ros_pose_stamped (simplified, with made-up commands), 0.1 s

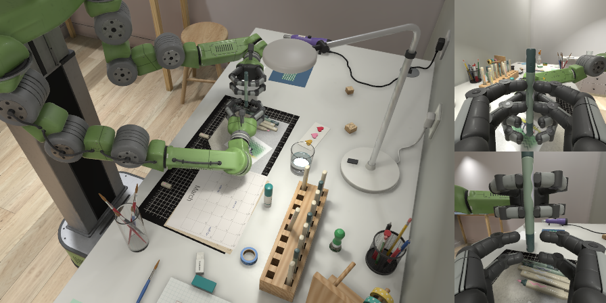R 507 261 118, -26 96 6, 97 26 -1, 27, tips 18 -21 131, 18 22 131, -18 19 131, -18 -19 131. L 513 241 187, 26 -97 0, -97 -26 0, 7, tips 18 11 129, 18 -12 129, -18 -11 129, -18 11 129. Base. Camera 887 -674 973, -30 61 -73, 91 41 -4
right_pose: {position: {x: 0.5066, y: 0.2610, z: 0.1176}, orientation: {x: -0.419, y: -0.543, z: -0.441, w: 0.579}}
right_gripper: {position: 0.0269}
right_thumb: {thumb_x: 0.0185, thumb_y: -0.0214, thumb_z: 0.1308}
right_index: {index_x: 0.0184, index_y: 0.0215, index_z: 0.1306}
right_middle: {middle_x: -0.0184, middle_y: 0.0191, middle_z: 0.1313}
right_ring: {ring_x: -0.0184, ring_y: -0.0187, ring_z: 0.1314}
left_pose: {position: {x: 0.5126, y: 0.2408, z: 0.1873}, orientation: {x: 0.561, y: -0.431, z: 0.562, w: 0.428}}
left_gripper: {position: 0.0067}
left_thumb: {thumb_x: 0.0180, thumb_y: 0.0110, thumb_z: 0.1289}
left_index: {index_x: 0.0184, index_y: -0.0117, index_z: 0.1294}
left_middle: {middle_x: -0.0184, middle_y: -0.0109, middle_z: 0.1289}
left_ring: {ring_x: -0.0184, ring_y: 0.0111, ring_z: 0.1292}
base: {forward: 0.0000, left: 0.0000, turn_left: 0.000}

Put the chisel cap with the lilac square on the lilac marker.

right_pose: {position: {x: 0.5096, y: 0.2495, z: 0.1165}, orientation: {x: -0.419, y: -0.543, z: -0.441, w: 0.579}}
right_gripper: {position: 0.0242}
right_thumb: {thumb_x: 0.0185, thumb_y: -0.0207, thumb_z: 0.1305}
right_index: {index_x: 0.0184, index_y: 0.0204, index_z: 0.1305}
right_middle: {middle_x: -0.0184, middle_y: 0.0211, middle_z: 0.1313}
right_ring: {ring_x: -0.0184, ring_y: -0.0204, ring_z: 0.1304}
left_pose: {position: {x: 0.5126, y: 0.2409, z: 0.1874}, orientation: {x: 0.561, y: -0.431, z: 0.562, w: 0.428}}
left_gripper: {position: 0.0000}
left_thumb: {thumb_x: 0.0181, thumb_y: -0.0008, thumb_z: 0.1216}
left_index: {index_x: 0.0174, index_y: 0.0080, index_z: 0.1161}
left_middle: {middle_x: -0.0184, middle_y: 0.0094, middle_z: 0.1158}
left_ring: {ring_x: -0.0184, ring_y: -0.0095, ring_z: 0.1154}
